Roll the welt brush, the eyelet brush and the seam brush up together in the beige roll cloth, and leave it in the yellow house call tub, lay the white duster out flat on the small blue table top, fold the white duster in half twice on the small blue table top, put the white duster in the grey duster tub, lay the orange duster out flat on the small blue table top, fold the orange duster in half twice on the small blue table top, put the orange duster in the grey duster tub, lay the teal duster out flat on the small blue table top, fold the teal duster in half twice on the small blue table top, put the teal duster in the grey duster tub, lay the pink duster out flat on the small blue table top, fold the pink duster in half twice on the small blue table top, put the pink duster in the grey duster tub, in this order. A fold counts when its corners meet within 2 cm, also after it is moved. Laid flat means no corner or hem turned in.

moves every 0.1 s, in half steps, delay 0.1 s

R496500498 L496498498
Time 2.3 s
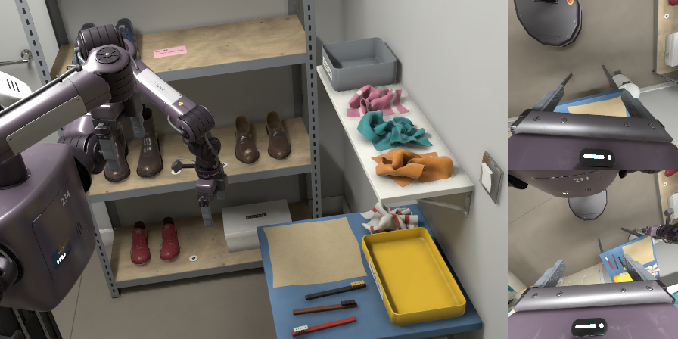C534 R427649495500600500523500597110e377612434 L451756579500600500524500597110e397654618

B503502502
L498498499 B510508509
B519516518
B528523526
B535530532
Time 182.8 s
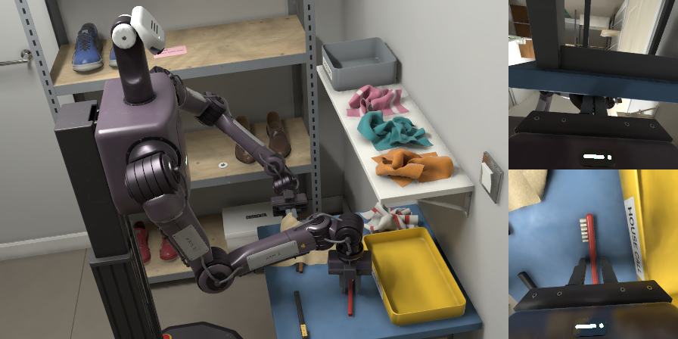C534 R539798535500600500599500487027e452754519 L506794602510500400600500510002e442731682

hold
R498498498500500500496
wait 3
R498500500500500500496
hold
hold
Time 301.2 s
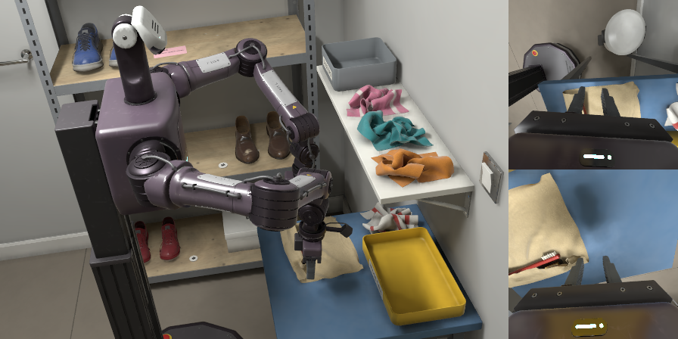C534 R513785543493600499494499400035e494678484 L513788614493600499600507494030e481681667

R496500504500498498495 L496498502498504500504
R493502507500496498489 L496496504494508497507
R488504513500492496500 L495492507489516493500
R484504518500490496485 L495490511485522490510
R482504520500490496500 L492488513483526490500
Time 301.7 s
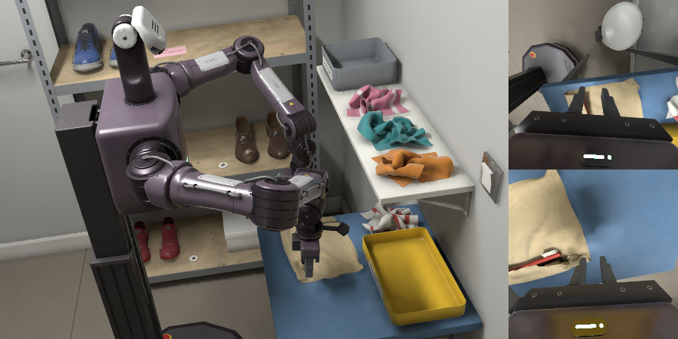C534 R511786545495600499499499400020e494679485 L512786615497600492598502483040e477680673

R482504520500490496496 L493488511481528490503e469492541
R484506518500490496500 L495488511481528488500e467488540
R484506518500490496495 L493488509481528488503
R486506516500490496500 L493488509481528488500
R486508514500492496497 L493490509481528488504
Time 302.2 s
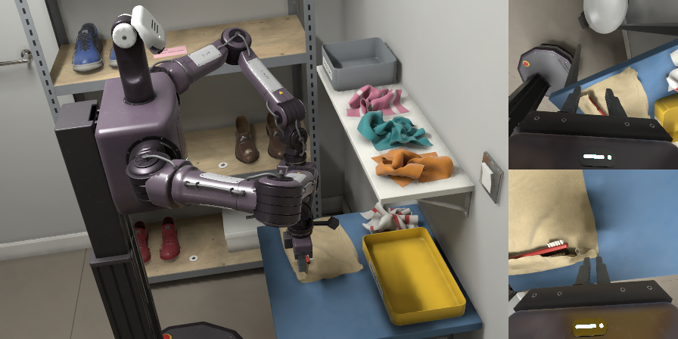C534 R507788550499600499509500400011e496680489 L511783618503597474590486458046e467678685

R488508513500494496500 L491490507483528488500
R489508511500496498500 L489492505483530488500
R493508507 L491492505484530486500
R496510504 L492494503484528484504
R496510504 L492494501484526484500
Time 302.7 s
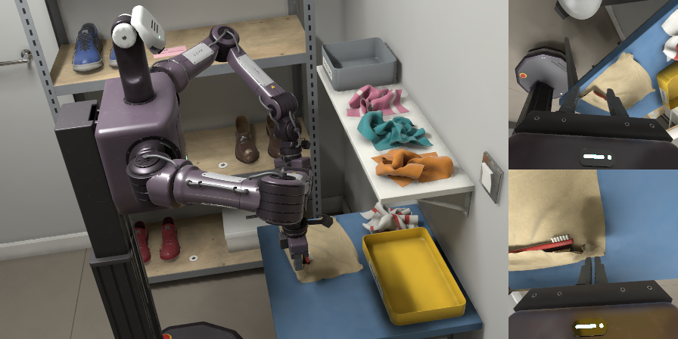C534 R505791553500600499512499401005e497682491 L509781619506590458572466439054e457679693

R498512504 L490494501484528484500e469522523
R498512502 L490492503486528482500e470520519
R498512500 L492494503486526482504e478510516
R498512500 L492494499486526480500e483504510
R498512500 L492496499486526478500
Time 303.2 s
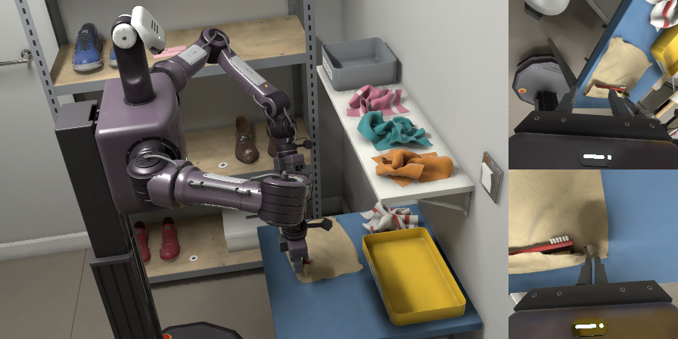C534 R505794554500600500512499401005e498684493 L507780620508582444547447429058e449682698

R498510502 L492494499488524478500
R498506502 L492496499490522479500e481518510
R498504500 L492498497493522477500e481520508
R502502498 L493498495493522475503e487512507
R506500499 L495496495493520473500e489502505
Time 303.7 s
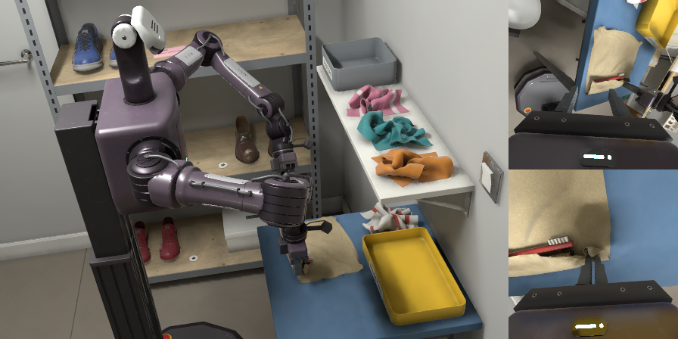C534 R505796554500600500512499401005e498685493 L505779620512574434517433428058e443685701

R508500499 L495498495491520473504
R512500501 L495500495491520471500
R514500500 L493502495491520471505
R518498500 L495500495491520473500
R518500502 L495502495489518473500
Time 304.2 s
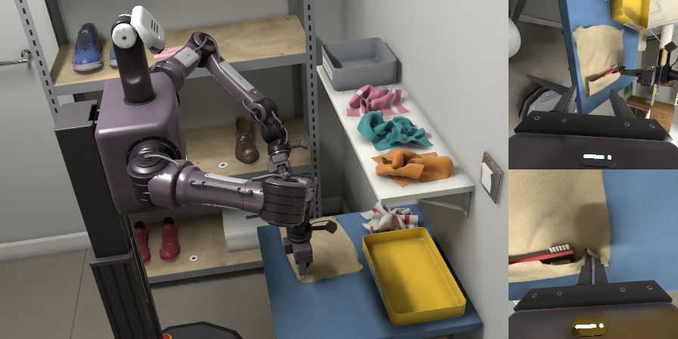C534 R509796555500600500512499401005e498685494 L504780619517565426484427433063e439687702

R520500502 L495502495489518471500
R520500500 L495502495489518471500
R520498500 L495502493489518473500e496520500
R520500502 L493502493487518472503
R520500500e506496517 L495502495487518472500
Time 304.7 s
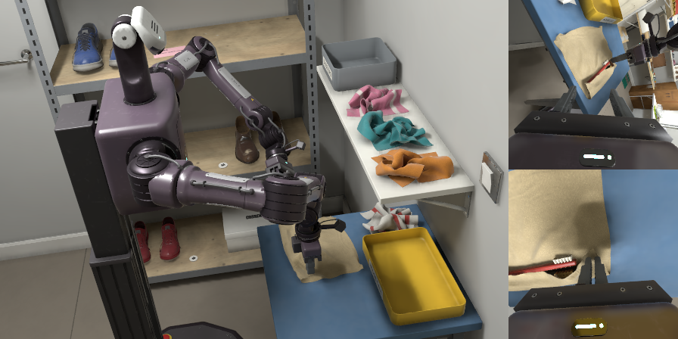C534 R515797556500600500512500401005e499685496 L503781618519551416454429447063e438691702

R518498500 L495502495487516472500
R518498500 L493502493487516472500
R514498498500498498505 L493502493487514472500
R513494491500490500500 L495504493487512470500
R516490484500484500508 L495504491488510468500
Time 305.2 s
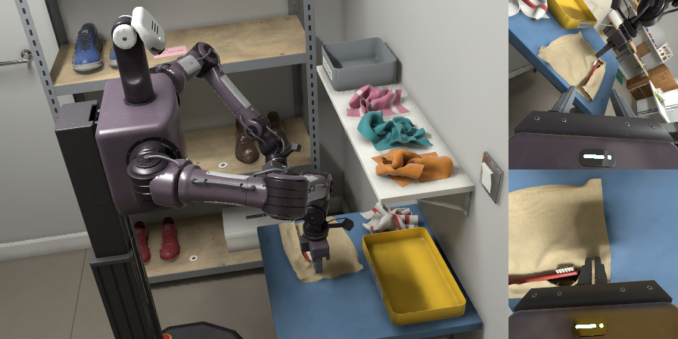C534 R520796556500600499515499401005e500684498 L502782617518535408429440463066e440696701

R515488476500478500500 L495504489488508468500
R515484472500472500503 L495506489490506467500
R516482470500468500500 L495506487490504467500
R514482465500466500503 L497506488490504467500
R514480465500466500500 L495506489490504467500
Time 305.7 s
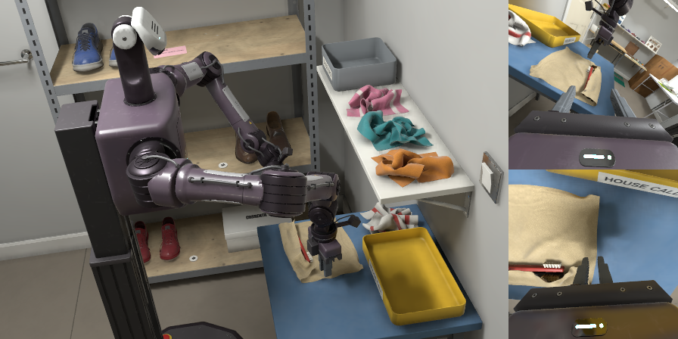C534 R525792548501600499541499409019e498679494 L501784614521519404411463473066e442704698

R512480465500466500503 L495504487492504467500
R512482465500464500500 L497504488494504469500
R512480465500464500504e490494479 L497506490494502469500
R512482465500466500500e489498475 L495506489493502471500
R512482465500468500504e490500479 L495504489493504473500
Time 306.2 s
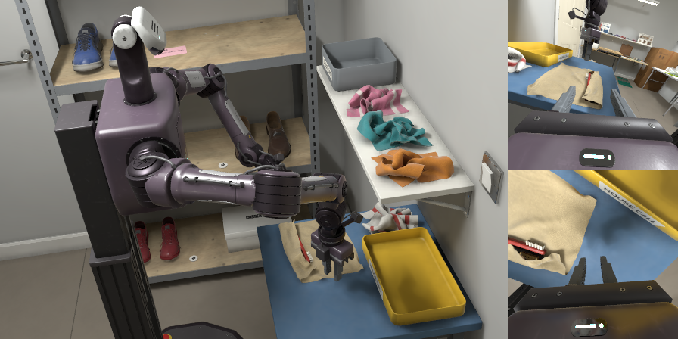C534 R529787539500600500569499428026e495675487 L500786612521505402403489478066e443713694

R509486475500474500500 L497504492494504479500
R504490482500482500500 L497502494497502488500
L498500498499500494500
L498498500
hold
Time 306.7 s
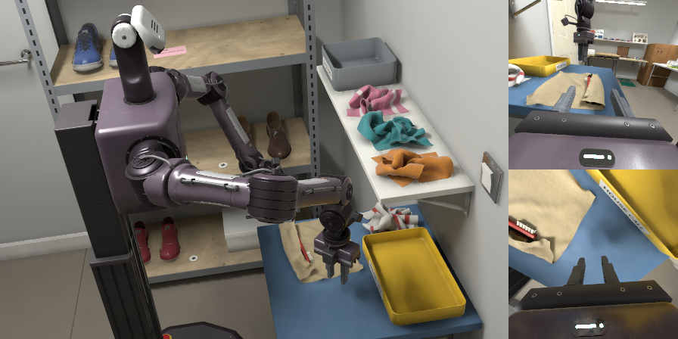C534 R531785535500600500579500438030e494674484 L500786611520500402402500480066e444717691

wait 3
R498500498 L498498498
hold
L498498498
R498498498
hold
hold
L500502484
L502506470
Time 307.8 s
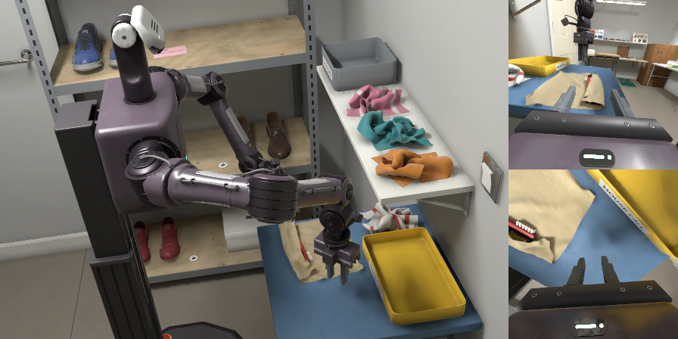C534 R531785535500600500579500438030e494674484 L500786610520500402402500480066e444717691

L502510464
L502512464
L501516472
L500518482
L499520488
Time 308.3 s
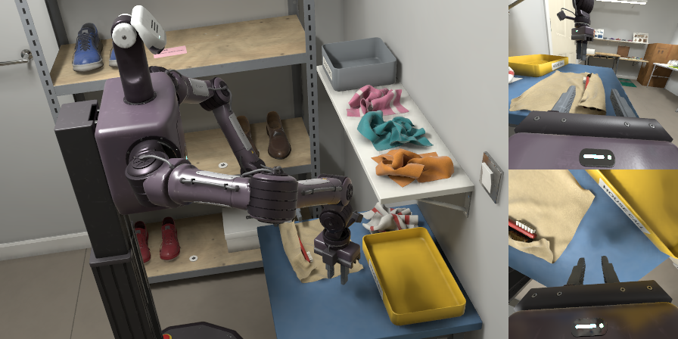C534 R531785535500600500579500438030e494674484 L501790601520500402402500480066e447722686

L497522490
L499518494
L500510496
L498504498
L498500498
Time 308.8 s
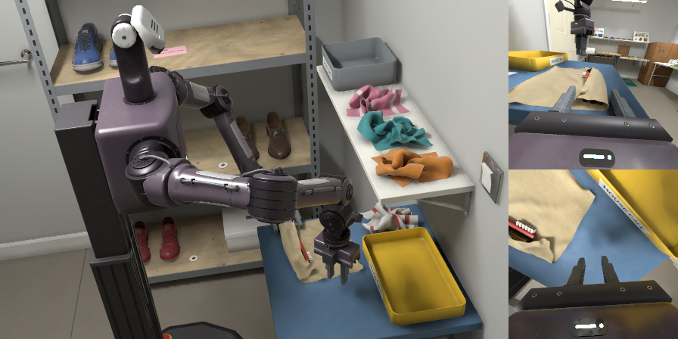C534 R531785535500600500579500438030e494674484 L501795600520500402402500480066e447725683

hold
hold
L498500500500502500497
hold
L498500500500500500497
hold
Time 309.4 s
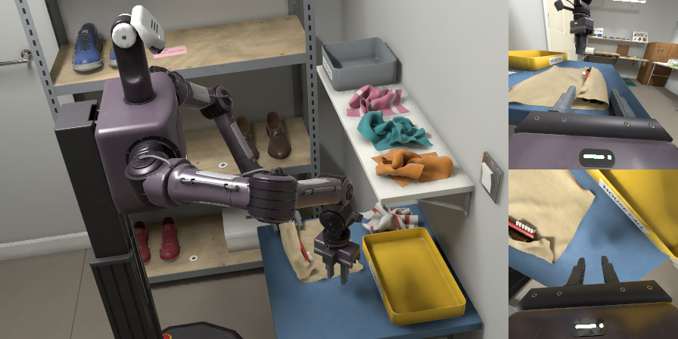C534 R531785535500600500579500438030e494674484 L501795600519500402402500481064e448725683

L498500500500500500497
hold
L496500500500500500497
hold
L498500500500500502497
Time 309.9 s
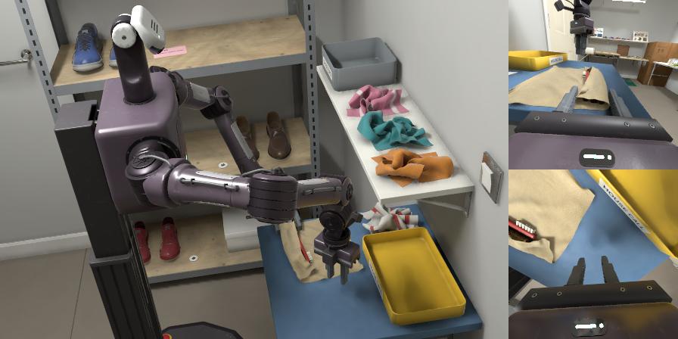C534 R531785535500600500579500438030e494674484 L502795600519500402402501481057e448726683

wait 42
L498500500500500500497
hold
L496500500500500500497
hold
hold
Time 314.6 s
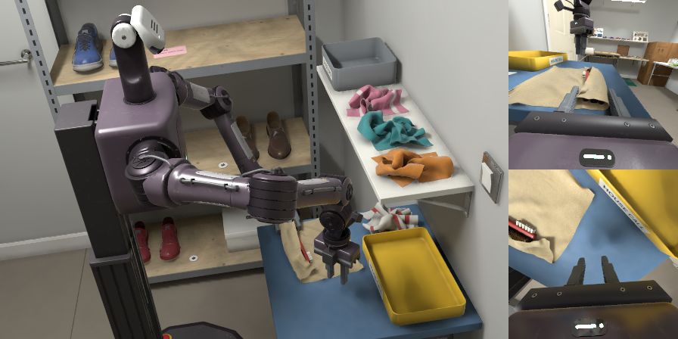C534 R531785535500600500579500438030e494674484 L501795600519500402402501481052e448726683

L498500500500500502497
hold
hold
L498500500500500500497
hold
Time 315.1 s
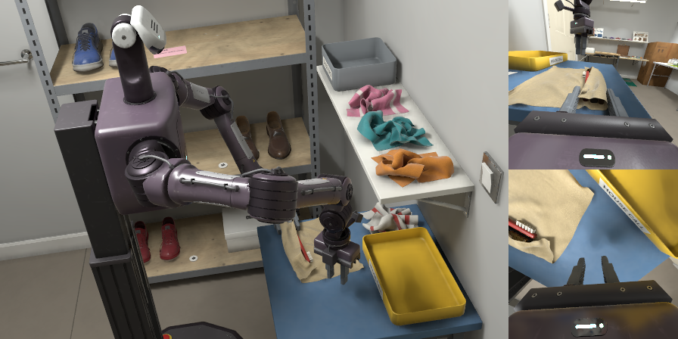C534 R531785535500600500579500438030e494674484 L502795600519500402402500481046e448726683

L496500500500500502497
hold
hold
L498500500500500500497
hold
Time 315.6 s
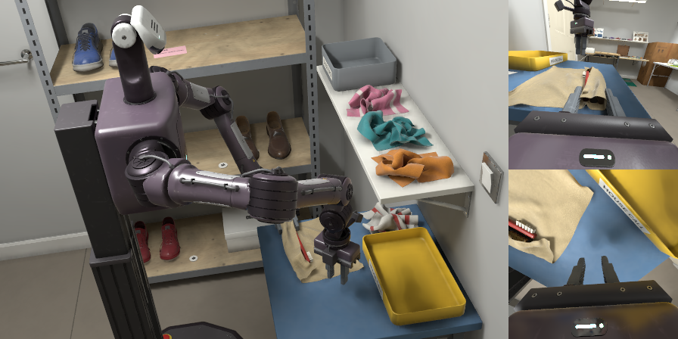C534 R531785535500600500579500438030e494674484 L501795600519500402402500481040e448726683

hold
L498500500500500502497
hold
hold
L496500500500500500497
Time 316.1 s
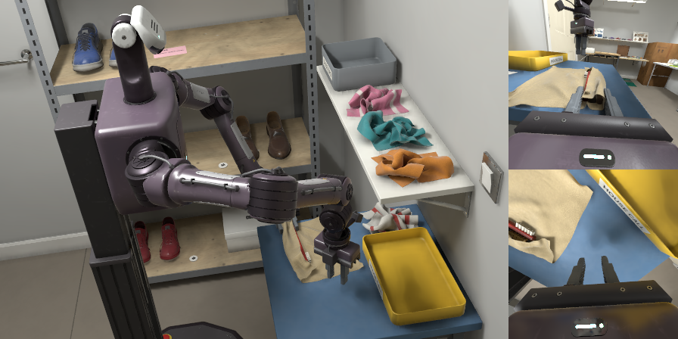C534 R531785535500600500579500438030e494674484 L502795600519500402402500481037e448726683

hold
L498500500500500500497
L498500500500500500497
L496500500500500502497
L498500500500500502497
L498500500500500500497
L498500500500500500497
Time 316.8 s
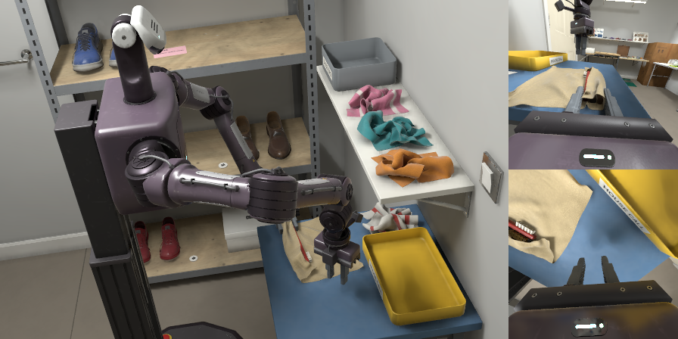C534 R531785535500600500579500438030e494674484 L502795600520500402402500480037e447726683

hold
hold
hold
hold
hold
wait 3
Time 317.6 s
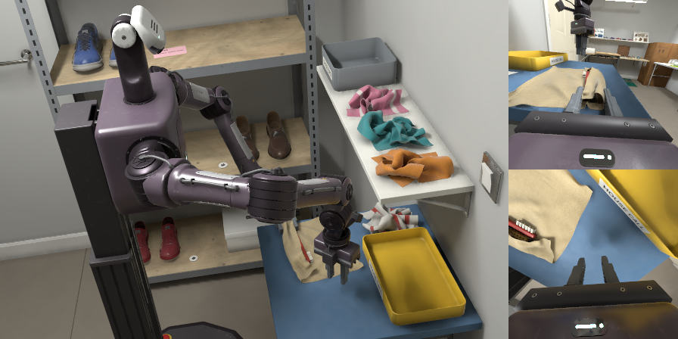C534 R531785535500600500579500438030e494674484 L502795600520500402402500480037e447726683

hold
hold
hold
hold
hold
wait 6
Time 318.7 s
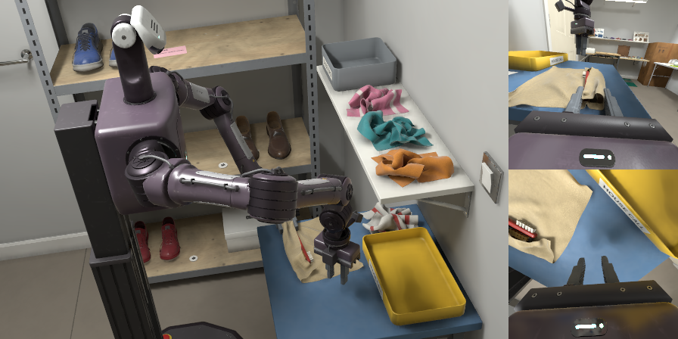C534 R531785535500600500579500438030e494674484 L502795600520500402402500480037e447726683

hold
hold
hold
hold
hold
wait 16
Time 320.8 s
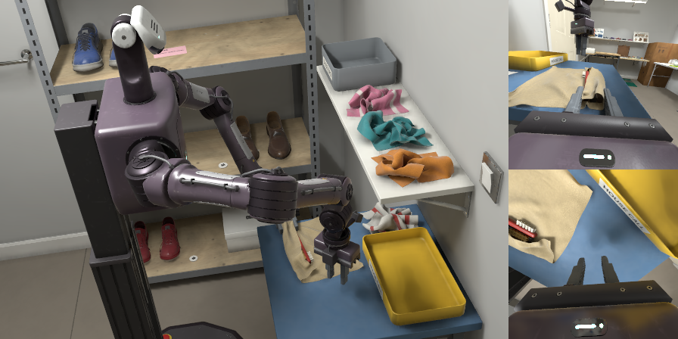C534 R531785535500600500579500438030e494674484 L502795600520500402402500480037e447726683

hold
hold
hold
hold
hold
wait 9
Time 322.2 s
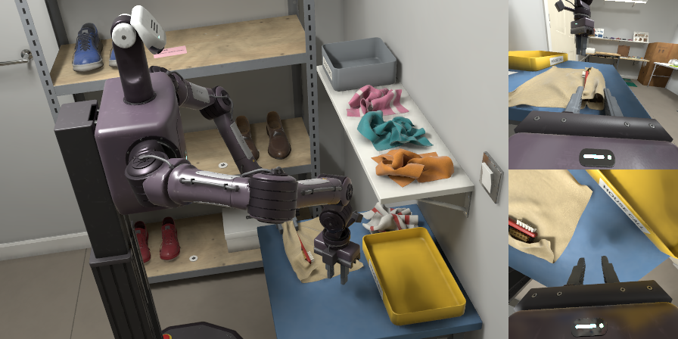C534 R531785535500600500579500438030e494674484 L502795600520500402402500480037e447726683

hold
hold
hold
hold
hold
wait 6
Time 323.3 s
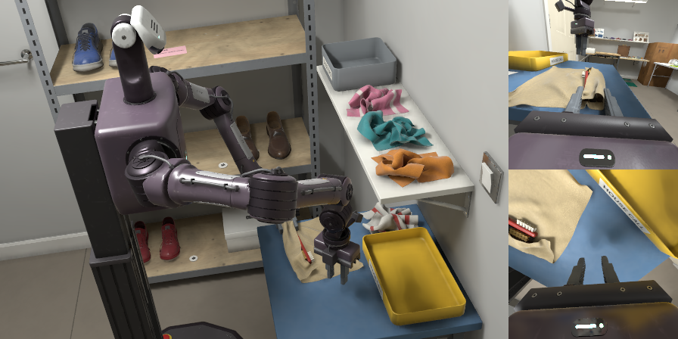C534 R531785535500600500579500438030e494674484 L502795600520500402402500480037e447726683

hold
L498498500499502506500
L500496500499502512500
L502494500496502518500
L504492500495502524500
L504490502494500530500
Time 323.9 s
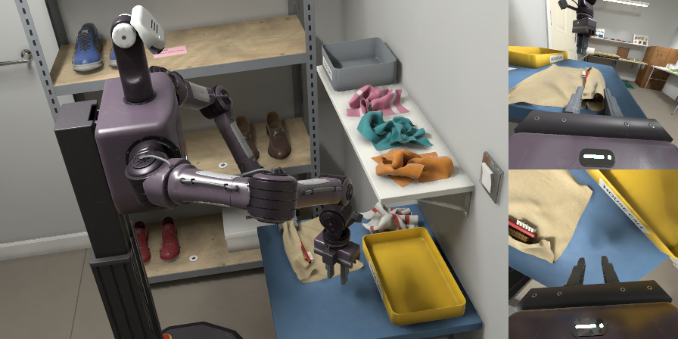C534 R531785535500600500579500438030e494674484 L502794600519500402402490481037e447725684

L506490503494500532500
L506488501494502532500
L504488500494502534500
L506488501492500533500
L506490501492500531500
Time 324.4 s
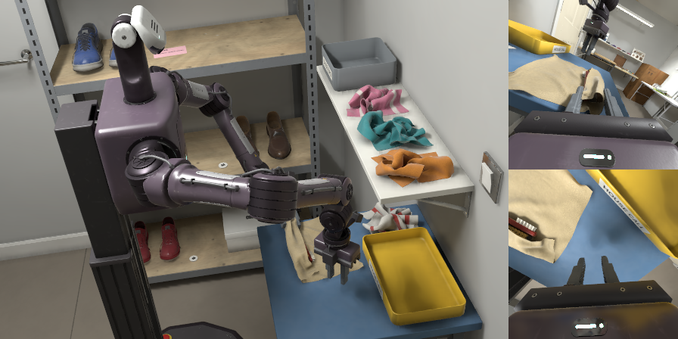C534 R531785535500600500579500438030e494674484 L504792600519500402410459482037e446724686

L504490500494500532500
L504492500494500534500
L506492501492500533497
L504494500492502531500
L504494500494502532497
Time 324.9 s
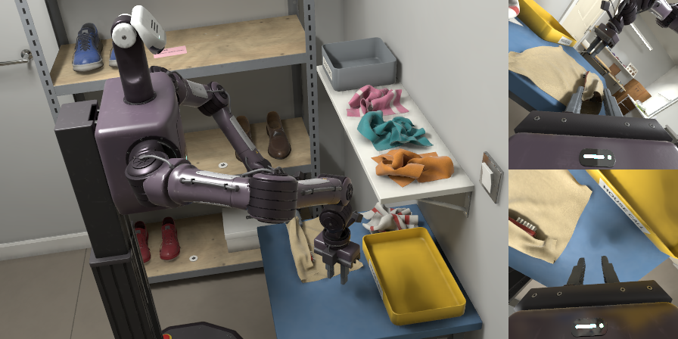C534 R531785535500600500579500438030e494674484 L506790601519500402428432486036e445724686

L504494500494500532500
L506494501494498532497
L504496500494500534500
L504496500494500534497
L506496501492500531500
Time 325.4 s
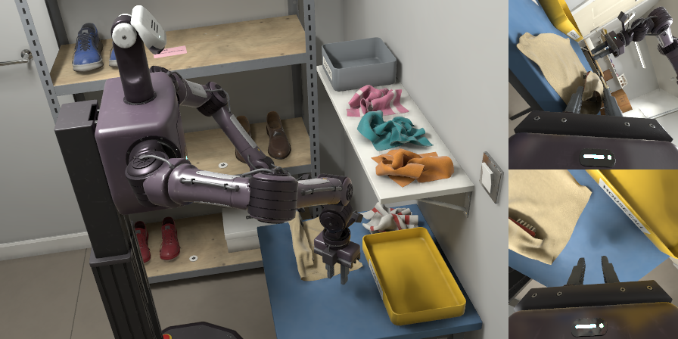C534 R531785535500600500579500438030e494674484 L508789601519500402453412491036e444724687

L506496501492500531500
L506498499494500532497
L504500500494500534500
L504500500494500534500
L504500500492500531500
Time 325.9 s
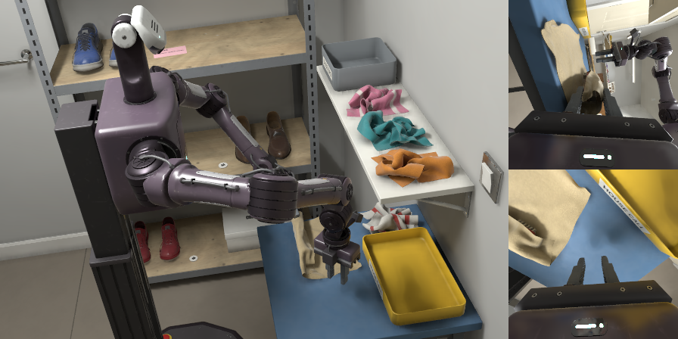C534 R531785535500600500579500438030e494674484 L510789601519500402483402496036e443725686

L506498501492500531500
L504498500494500534500
L506498501494500532500
L506496501494500532500
L504496500494500534500
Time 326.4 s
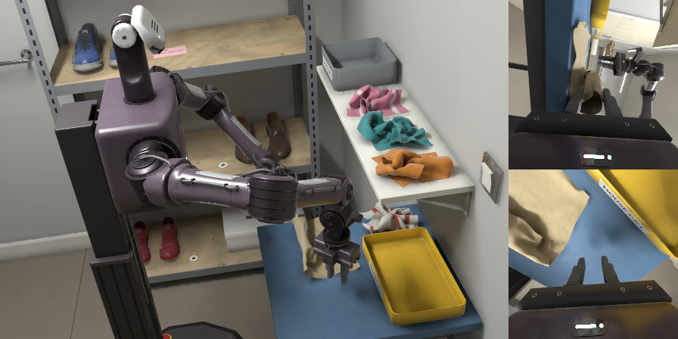C534 R531785535500600500579500438030e494674484 L512789602519500402514401503036e443727685

L504498500494500534500
L504500500492500531500
L506498501492500531500
L504500500494500532500
L504500500494500532500
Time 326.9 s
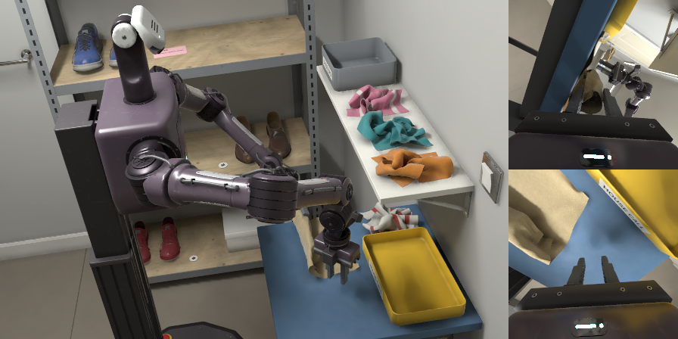C534 R531785535500600500579500438030e494674484 L513789602519500402544411509036e442728684

L504500500494500534500
L506500501492500533497
L506502501492500531500
L506502501494500532500
L504502500494500534500
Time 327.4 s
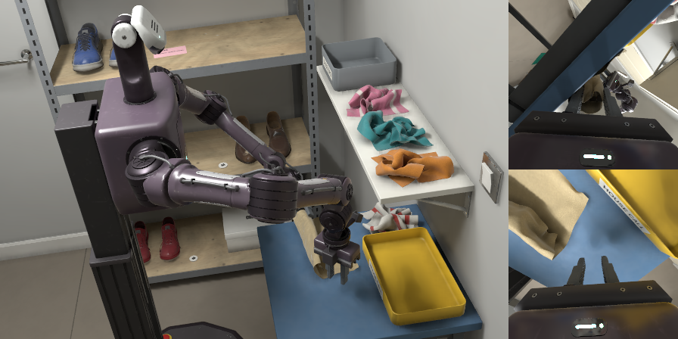C534 R531785535500600500579500438030e494674484 L515790602519500402570430514036e443730682

L504504500494500532500
L504506500494500532497
L506504501492500533500
L504504500492500533500
L504506500494500532497
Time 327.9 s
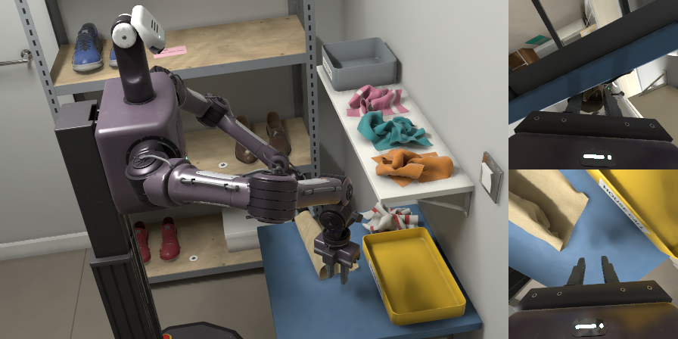C534 R531785535500600500579500438030e494674484 L517792603519500402588457517036e444732680

L504506500494500532500
L504504498492500531497
L504506500494500532500
L504506500494500530497
L504504500495500526497
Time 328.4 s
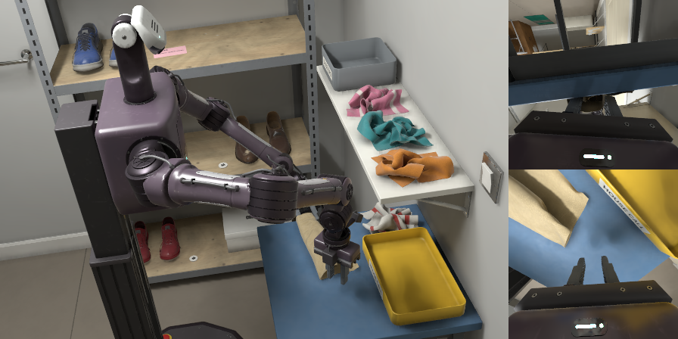C534 R531785535500600500579500438030e494674484 L519794603519500402597487519036e446733677

L502504500496500518497
L502502500497500512497
hold
L498498500500500502497
hold
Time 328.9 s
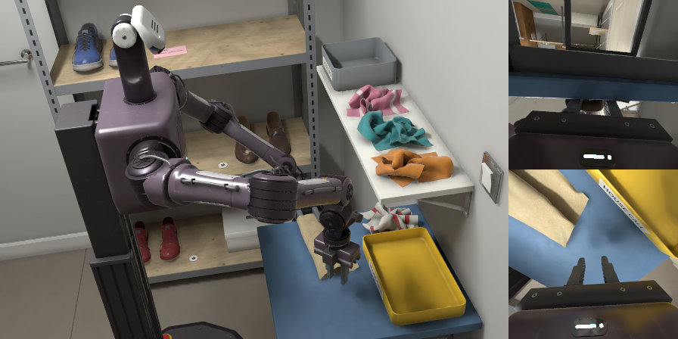C534 R531785535500600500579500438030e493674484 L520795603519500402598500519036e447734675

hold
hold
L498496498500500500497
hold
L496498500
hold
